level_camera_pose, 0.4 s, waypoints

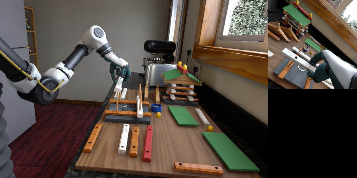R -53 199 783, 3 100 0, 100 -3 0, 18, tips 15 30 124, 24 64 125, 7 64 125, -10 43 56, -21 40 53. Base. Camera 366, 2 28 96, 100 -6 0
R487550446503600500600497500018t500500500i500500500m500500500r500500500l500500500 B500500500

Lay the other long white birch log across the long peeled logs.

R487551446503600502600497499003t502522492i498489496m499489495l501500501
